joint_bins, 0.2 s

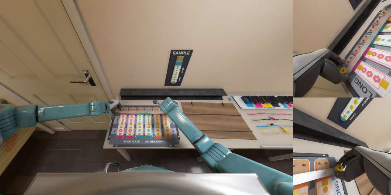R joints 24 8 -37 89 -20 -94 78, 483 -176 38, 3 -3 -100, 69 -72 5, 18, tips 14 29 124, 24 62 125, 6 62 125. L joints 66 48 -103 99 21 -40 72, 482 207 37, 4 -1 -100, -96 28 -4, 18, tips 16 -31 124, 23 -62 125, 6 -65 125. Torso joints 426. Base. Head 0 50. Camera 110 0 628, 64 0 -77, 0 -100 0

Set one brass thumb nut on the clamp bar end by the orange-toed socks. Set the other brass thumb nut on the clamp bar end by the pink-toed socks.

141 101 142 91 107 102 170 8 127 123 129 128 132 129 128 130 129 172 119 68 107 176 200 67 8 128 133 130 129 126 129 128 125 129 128 128 128 128 128 128
